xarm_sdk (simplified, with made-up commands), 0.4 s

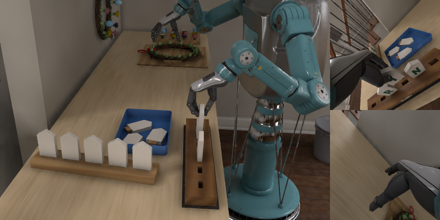R 479 -197 203, 0 0 -100, 100 0 0, 96, tips 15 -12 123, 21 106 124, 4 106 125. L 420 484 161, 3 4 -100, -99 10 -3, 7, tips 16 -33 124, 24 -55 126, 7 -56 125. Base. Camera 611 1462 658, -7 -89 -45, -100 7 2
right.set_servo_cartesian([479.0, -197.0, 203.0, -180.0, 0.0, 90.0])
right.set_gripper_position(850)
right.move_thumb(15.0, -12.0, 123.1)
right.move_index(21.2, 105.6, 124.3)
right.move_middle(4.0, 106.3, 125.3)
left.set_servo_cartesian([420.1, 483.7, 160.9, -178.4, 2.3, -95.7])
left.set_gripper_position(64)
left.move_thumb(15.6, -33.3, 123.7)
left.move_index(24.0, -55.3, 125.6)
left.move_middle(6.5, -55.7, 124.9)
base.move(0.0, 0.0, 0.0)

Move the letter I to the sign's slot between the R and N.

right.set_servo_cartesian([479.1, -196.8, 203.0, -180.0, 0.0, 90.0])
left.set_servo_cartesian([420.2, 483.8, 119.5, -178.4, 2.4, -95.7])
left.set_gripper_position(0)
left.move_thumb(21.2, -73.0, 102.2)
left.move_index(18.5, -32.5, 113.6)
left.move_middle(4.2, -35.7, 113.4)
base.move(-0.1, 0.1, 0.0)
